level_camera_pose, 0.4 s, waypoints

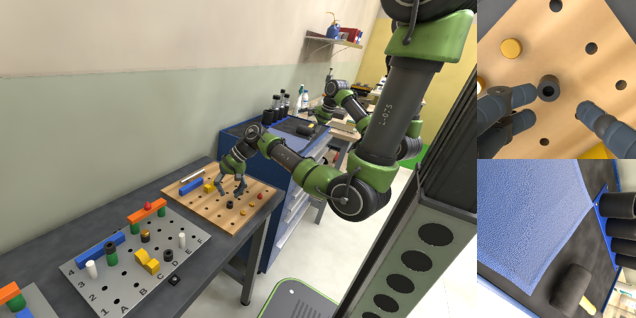R 384 345 1098, -33 67 67, -29 -74 60, 126, tips 0 -75 146, 12 74 147, -12 74 147. L 25 500 675, 0 100 0, -99 0 -15, 31, tips 0 25 146, 12 -24 146, -12 -24 147. Base. Camera 1439, 5 47 88, 99 -11 0
R596586524467567567471426560126t500500500i500500500m500500500 L506625419500600500401500485031t500500500i500500500m500500500 B500500500

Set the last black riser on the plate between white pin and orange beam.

L508629421500600501400500499032
